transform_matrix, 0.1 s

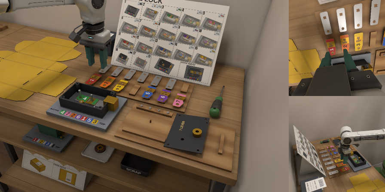R 785 152 942, 3 1 -100, 7 -100 0, 39. Base. Camera 155 -299 1368, 74 31 -60, 41 -91 4
matrix: 0.997 0.067 0.034 0.785 0.066 -0.998 0.005 0.152 0.034 -0.003 -0.999 0.942; gripper: 0.039
base: 0.000 0.000 0.000

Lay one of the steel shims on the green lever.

matrix: 0.997 0.071 0.017 0.846 0.071 -0.997 0.008 0.168 0.017 -0.007 -1.000 0.941; gripper: 0.036
